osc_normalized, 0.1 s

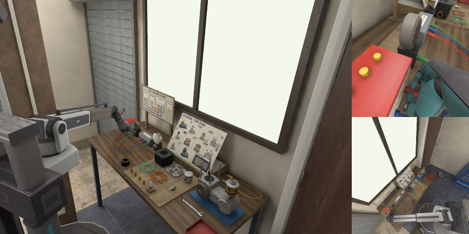R 851 89 797, 50 3 -86, -42 -86 -27, 0, tips 15 37 105, 19 57 103, 7 33 70, -8 29 64, -17 31 56. Base. Camera -615 -978 1729, 84 35 -40, 40 -92 4

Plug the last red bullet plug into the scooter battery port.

[-0.013, 0.002, -0.001, 0.000, 0.000, 0.000, 0.99, 0.000, 0.000, 0.000, 0.000, 0.000, 0.000, 0.000, 0.000, 0.000, 0.000, 0.000, 0.000, 0.000, 0.000, 0.000, 0.000, 0.000, 0.000]
